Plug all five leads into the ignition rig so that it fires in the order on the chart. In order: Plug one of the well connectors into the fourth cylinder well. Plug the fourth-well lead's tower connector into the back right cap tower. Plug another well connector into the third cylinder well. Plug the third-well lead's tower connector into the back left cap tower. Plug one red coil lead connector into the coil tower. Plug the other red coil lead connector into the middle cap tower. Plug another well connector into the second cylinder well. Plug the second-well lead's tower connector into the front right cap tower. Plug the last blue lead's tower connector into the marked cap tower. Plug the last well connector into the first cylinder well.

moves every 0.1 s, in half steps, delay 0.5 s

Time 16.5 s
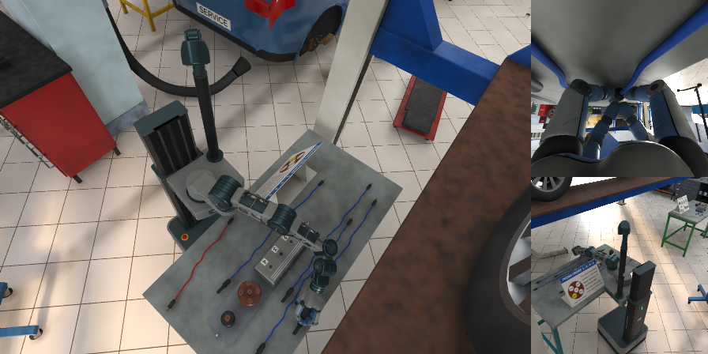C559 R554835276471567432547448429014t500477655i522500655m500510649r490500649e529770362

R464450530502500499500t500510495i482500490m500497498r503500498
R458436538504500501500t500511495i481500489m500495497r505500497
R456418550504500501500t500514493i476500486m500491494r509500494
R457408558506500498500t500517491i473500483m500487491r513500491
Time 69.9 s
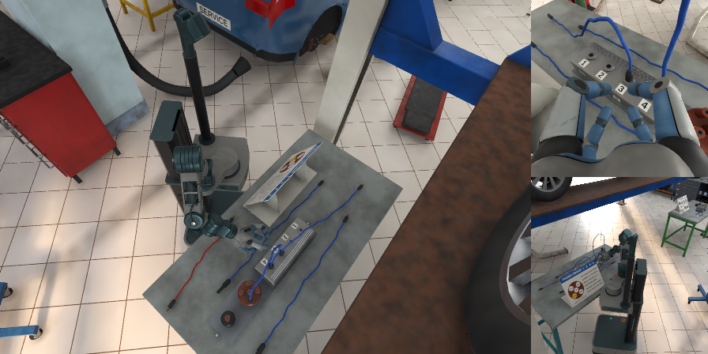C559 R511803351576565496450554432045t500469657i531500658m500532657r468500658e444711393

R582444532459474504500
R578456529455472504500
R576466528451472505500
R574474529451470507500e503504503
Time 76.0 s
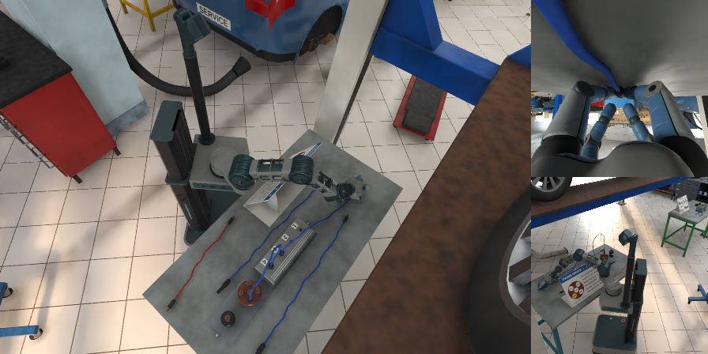C559 R645834438565561545495444583024t500478658i522500658m500521658r480500657e549750408

Ri464500474
hold
hold
R488496502
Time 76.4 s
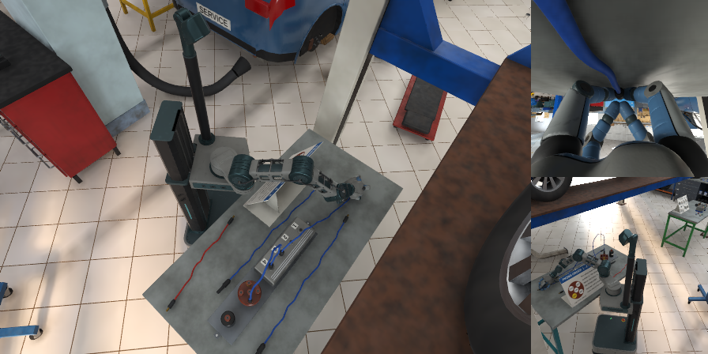C559 R645835438565561545495444583010t500480655i520500656m500509650r492500649e549750408

R476486504e476482498
R468470501503504501500e467468497
R467460491505510502500
R473450478507518508500
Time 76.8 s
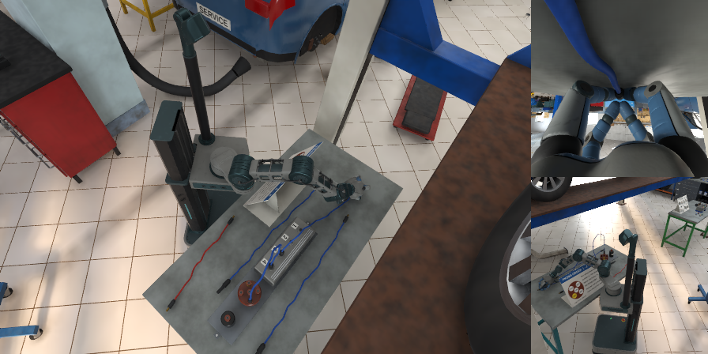C559 R645835438565561545495444583010t500480655i520500656m500509650r492500649e549750408

R477438466510524511500
R479426454513530512500
R479424448514532514500
R482424445515536514500
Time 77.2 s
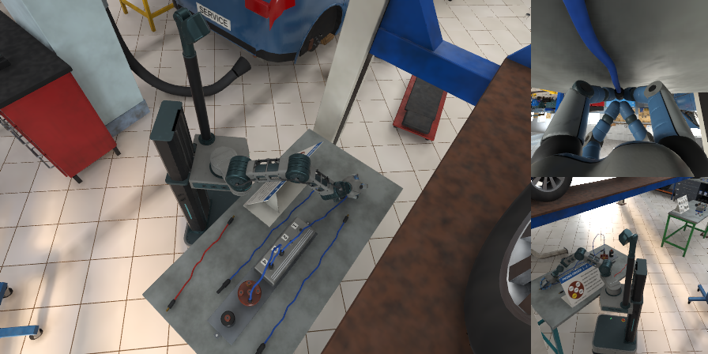C559 R640831438566561544497443582010t500480655i520500656m500509650r492500649e545747408

R484428442517538513500
R482438443520540514500
R480446444520544514500
R478452444519546512500
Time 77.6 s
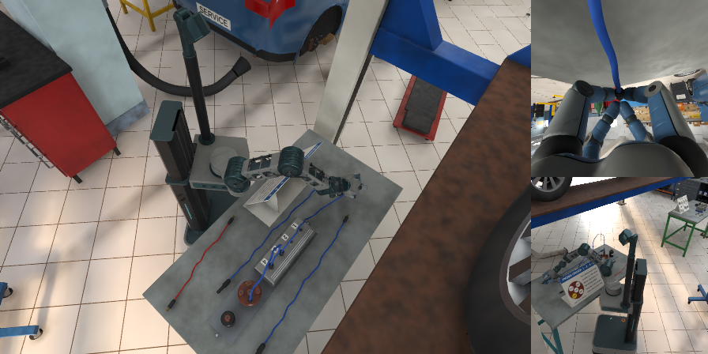C559 R635818430569563537517437576010t500480655i520500656m500509650r492500649e537734408

R476456445520546510500
R473462444522546507500
R472464444522546507500
R470466447522548507500
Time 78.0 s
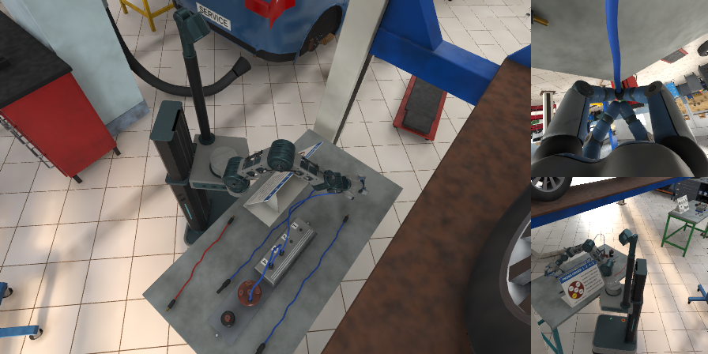C559 R631803418571566525543431558010t500480655i520500656m500509650r492500649e526723407

R468468448523548505500
R467470448522548503500
R463470450522548503500
R462472452524548502500
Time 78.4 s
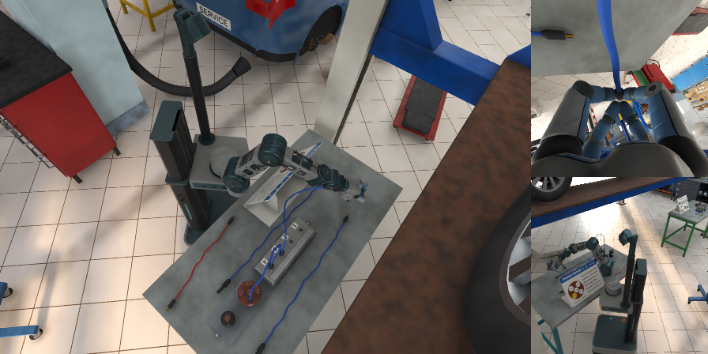C559 R625795405573567511563428528010t500480655i520500656m500509650r492500649e517717408

R462472452525548498500
R460474453525548498500
R456476454522548496500
R455476457524548496500e461494503
